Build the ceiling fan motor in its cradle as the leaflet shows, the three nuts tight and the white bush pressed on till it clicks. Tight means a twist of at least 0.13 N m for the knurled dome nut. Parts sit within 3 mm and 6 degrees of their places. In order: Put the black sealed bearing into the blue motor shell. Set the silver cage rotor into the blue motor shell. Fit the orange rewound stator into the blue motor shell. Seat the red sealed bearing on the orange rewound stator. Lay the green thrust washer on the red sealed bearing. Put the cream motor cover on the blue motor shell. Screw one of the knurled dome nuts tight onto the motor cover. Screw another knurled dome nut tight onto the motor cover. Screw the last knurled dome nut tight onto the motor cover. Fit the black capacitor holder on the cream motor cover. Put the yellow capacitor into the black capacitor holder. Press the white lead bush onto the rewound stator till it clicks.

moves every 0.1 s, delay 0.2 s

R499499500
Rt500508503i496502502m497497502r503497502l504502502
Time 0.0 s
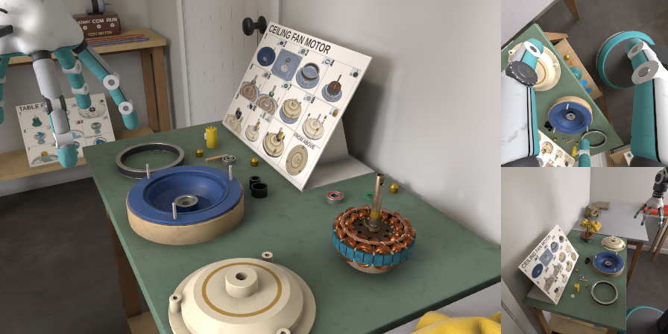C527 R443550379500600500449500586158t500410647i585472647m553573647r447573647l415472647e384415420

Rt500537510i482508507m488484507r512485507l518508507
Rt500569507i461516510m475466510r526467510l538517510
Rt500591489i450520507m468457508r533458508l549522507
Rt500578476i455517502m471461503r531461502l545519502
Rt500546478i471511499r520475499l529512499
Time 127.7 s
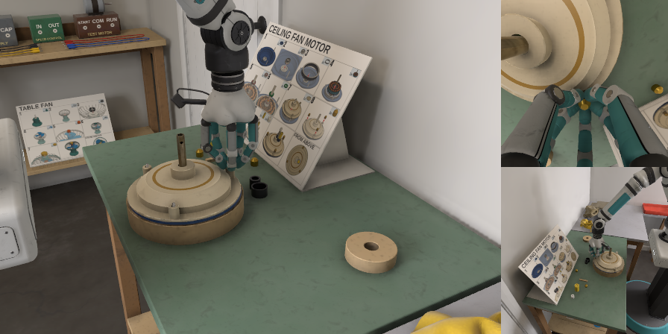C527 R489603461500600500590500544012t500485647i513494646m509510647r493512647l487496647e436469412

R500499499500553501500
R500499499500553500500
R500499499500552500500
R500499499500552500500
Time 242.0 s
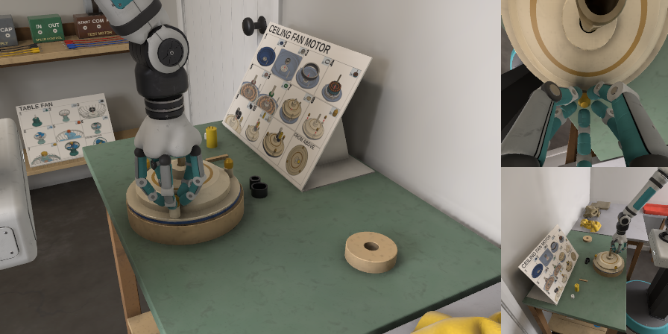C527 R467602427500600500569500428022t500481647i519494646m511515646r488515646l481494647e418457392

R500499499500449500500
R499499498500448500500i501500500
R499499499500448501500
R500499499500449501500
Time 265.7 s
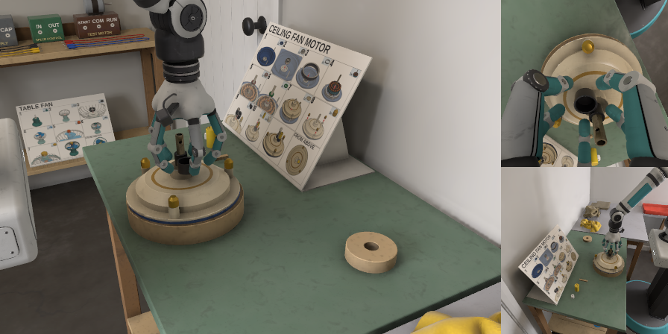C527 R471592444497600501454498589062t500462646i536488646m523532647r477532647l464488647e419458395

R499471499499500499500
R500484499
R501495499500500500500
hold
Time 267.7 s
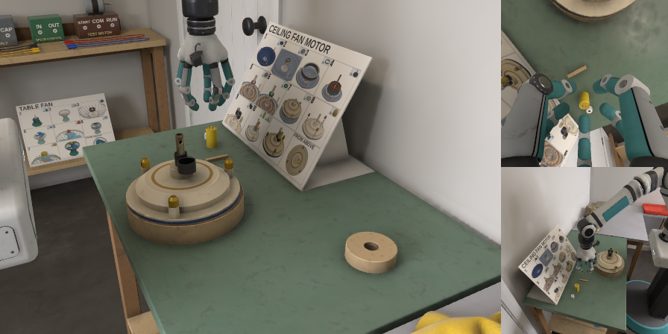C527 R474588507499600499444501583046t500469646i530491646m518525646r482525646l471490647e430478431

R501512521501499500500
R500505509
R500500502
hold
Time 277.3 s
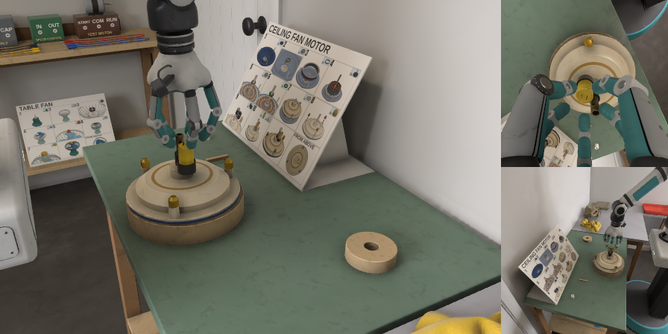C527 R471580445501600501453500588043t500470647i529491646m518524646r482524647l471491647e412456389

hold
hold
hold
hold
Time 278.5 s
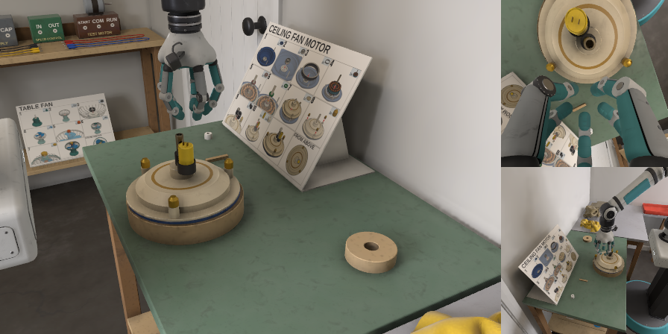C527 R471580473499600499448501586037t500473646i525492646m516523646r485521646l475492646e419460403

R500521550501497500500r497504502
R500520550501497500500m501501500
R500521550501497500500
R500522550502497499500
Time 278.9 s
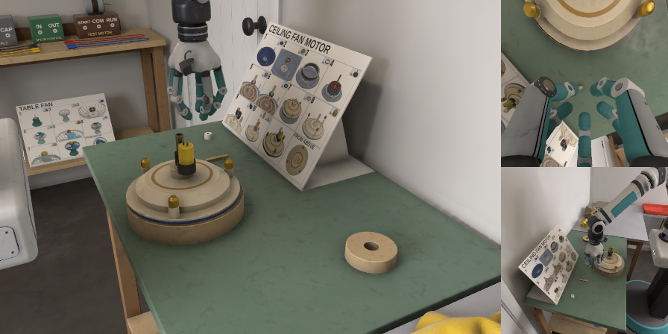C527 R471589496499600499444501583037t500474647i525492647m516521647r485521646l475492647e427469421

R500522550502497499500
R500521549501497500500
R500521549501497500500
R500519546501497500500
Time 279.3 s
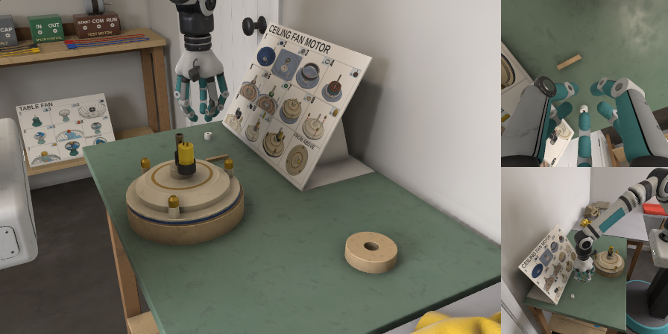C527 R470599518499600499441500580037t500473647i525492647m516521646r485522647l475492647e431483437

R501514535
R501509523
R500504511
R500500503501499500500
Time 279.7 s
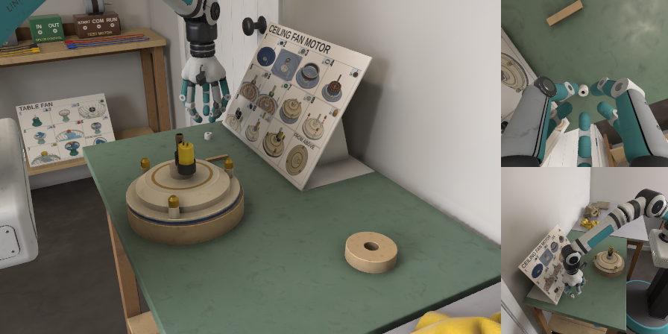C527 R470607536499600499438500578037t500473647i525492647m516521646r485522647l475492647e433502450

R500498499
hold
R500501499
R501511500501500499500
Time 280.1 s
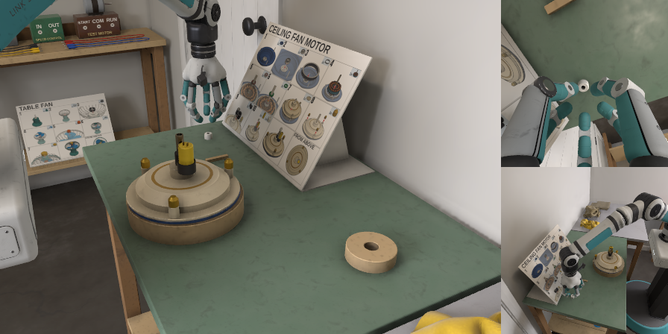C527 R470608538499600499437500578037t500473647i525492647m516521646r485522647l475492647e433505452

R501522500501501499500
R500524499
R500519499
R499515498
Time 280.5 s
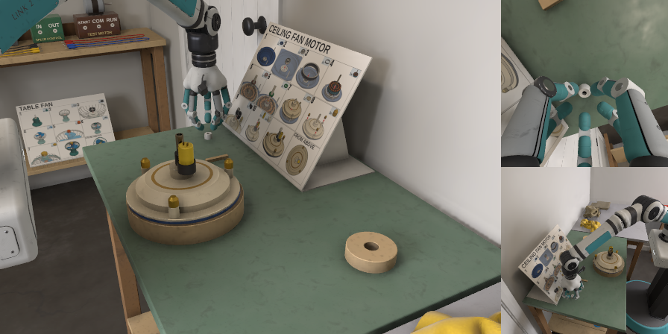C527 R471615539500600500438500578037t500473647i525492647m516521646r485522647l475492647e434508453

R499511498
R499506499
hold
hold
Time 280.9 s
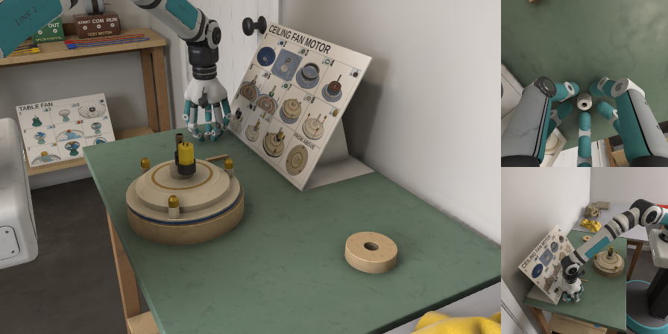C527 R471621539500600500438500578037t500473647i525492647m516521646r485522647l475492647e434512455

Rt500502500i498500500m499499500r501498500l502500500
Rt500505500i495501500m497497500r503496500l505501500
hold
Rt500506500i495502500m497496500r503496500l505502500
Rt500505500i495502500m497496500r503496500l505502500
Rt500505500i495502500m497496500r503496500l505502500
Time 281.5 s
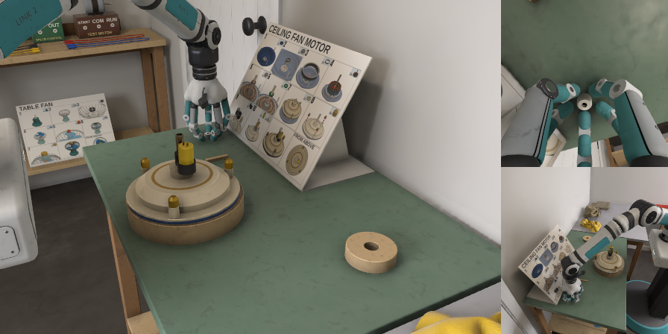C527 R471621539500600500438500578031t500477647i522493647m514520647r487519647l478493647e434512455

Rt500506500i495502500m497496500r503495500l505502500
Rt500506500i495502500m497496500r503495500l506502500
Rt500502500i494502500m497496500r500499500l506502500
Rt500503498i496501498m498497498r502497498l503501498
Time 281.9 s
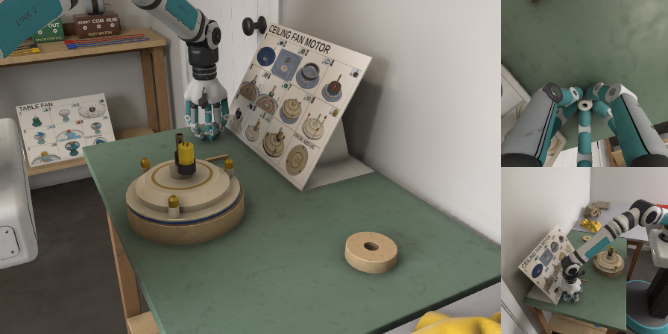C527 R471621539500600500438500578021t500482647i517494647m512516647r489515647l482494647e434512455

Rt500506496i492503495m495494495r505492495l508502495
Rt500507496i491503494m495493495r507491494l509503494
Rr506492495
hold
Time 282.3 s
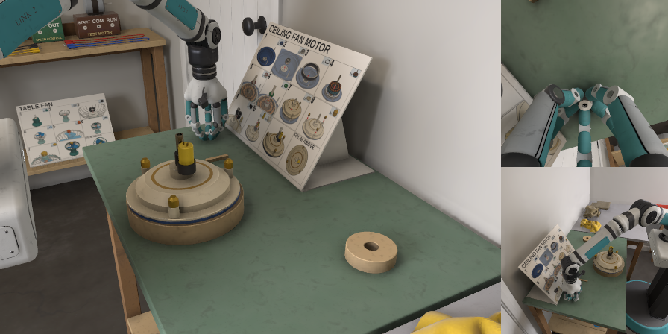C527 R471621539500600500438500578017t500485647i515495647m510514647r490514647l485495647e434512455

R500499498i492502496r506493496l507503496
R500495498
R500489498
R500482499
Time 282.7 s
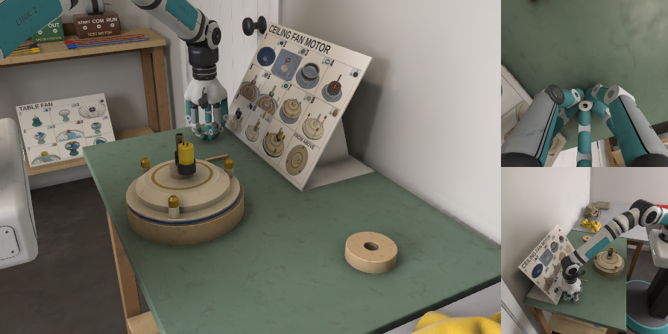C527 R471621539500600500438500578017t500485647i515495647m510514646r490514647l485495647e434512455

R499480499
R499487499
hold
hold
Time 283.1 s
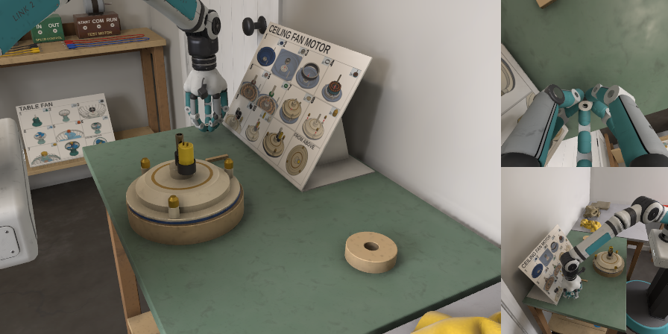C527 R471615539500600500438500578017t500485647i515495647m510514646r490514647l485495647e434509454

R499491480500505499500
R497483461500510499500
R496475449501513500500
R496474444500515500500
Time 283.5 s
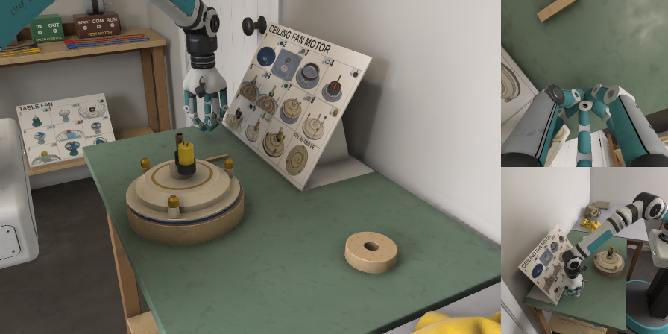C527 R471612533501600500442500582017t500485647i515495647m510514646r490514647l485495647e433504452

R497473443500516500500
R496473443500516500500t500505498r507493495l507504496
R496471443499516501500
R497469444499516501500
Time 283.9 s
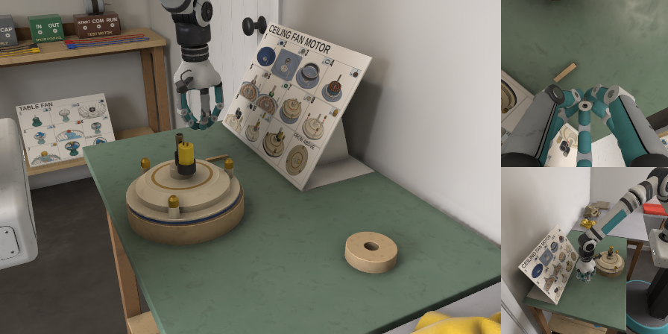C527 R469601510501600502462499592017t500485647i515495647m510514646r490514647l485495647e431482436

R498468446500516500500
R497468446500516500500
R496468445499517500500
R497469445499516501500
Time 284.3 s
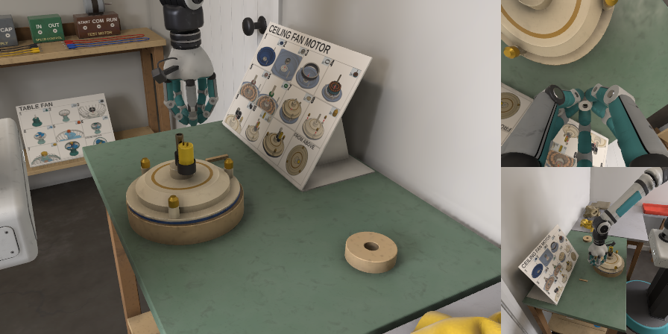C527 R468588486501600502485498599017t500485647i515495647m510514646r490514647l485496647e425467417

R498474445499514501500
R498482446499513500500
R498493456499508500500
R498502469
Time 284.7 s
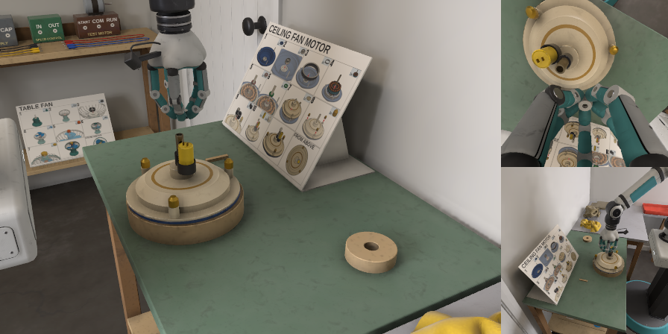C527 R467578465501600502506498600017t500485647i515495647m510514646r491514647l485496647e415457397

R499504484
hold
hold
hold
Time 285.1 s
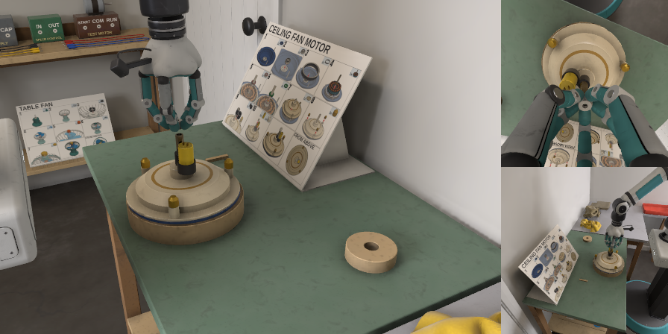C527 R467577451501600501513498599017t500485647i515495647m510514646r491514647l485496647e410455389

R501504498
R502509497
R502510498
R501508499
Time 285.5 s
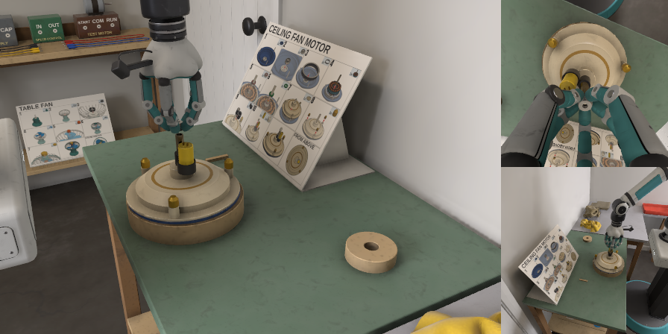C527 R467578451501600501513499599017t500485647i515495647m510514646r491514647l485496647e411455389

hold
hold
hold
R499504499t500505497i493503496m494494496r505492495l507502496
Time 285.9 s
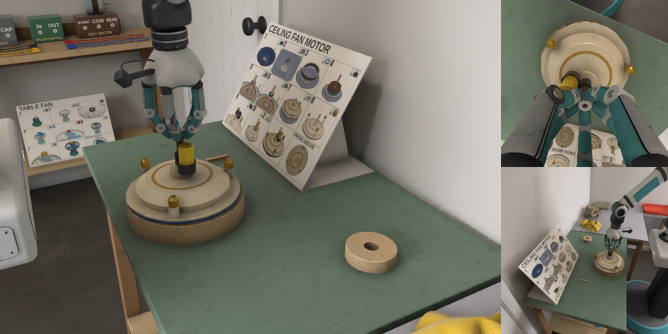C527 R467582451501600501513499599017t500485647i515495647m510514646r491514647l485496647e412456391

R499507499499500500500
R500505499
hold
R500502498
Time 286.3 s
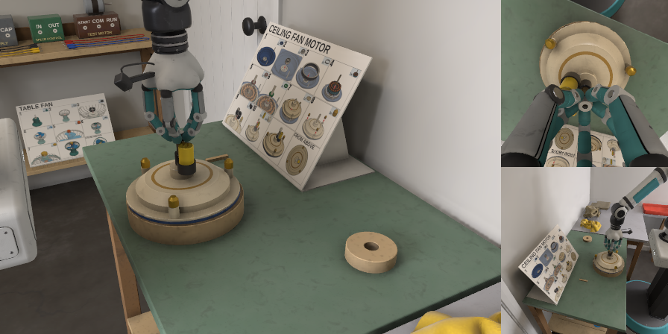C527 R467583451501600500513500599016t500485646i515495647m510514646r490513647l485495646e413456392

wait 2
R500500498
R499498498
R499497498
R500496499
R500496499
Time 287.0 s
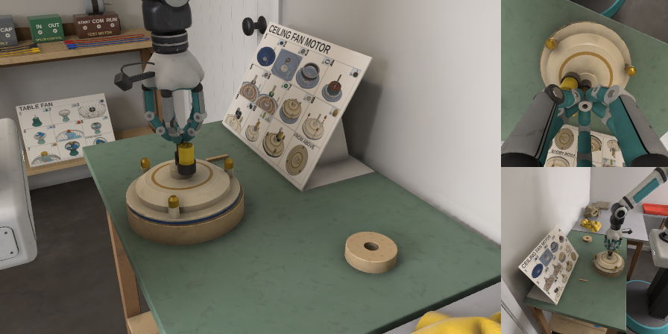C527 R467583450501600500513500599016t500485646i515495646m510514646r490513647l485495646e413456392

hold
hold
Rt500502499i496501498m497497498r503496498l503502498
Rt500499500i500501500m500499500r501500500l500500501
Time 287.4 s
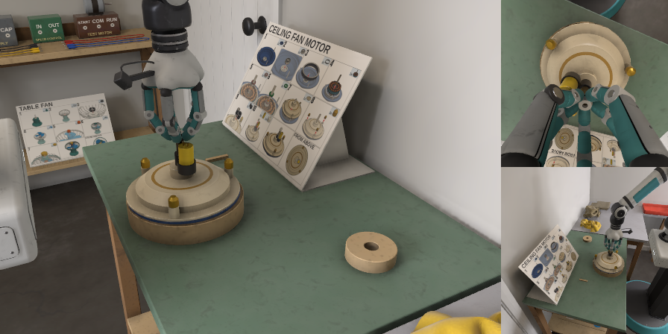C527 R467583450501600500513500599016t500485646i515495647m510514646r490513647l485495646e413456392

Ri501500500m500501500r500501500l499500500
Rt500499500m501501500
Rt500499500i501500499r499500499l499499499
Rt500498500i501499500m501501500r499501500l498499500
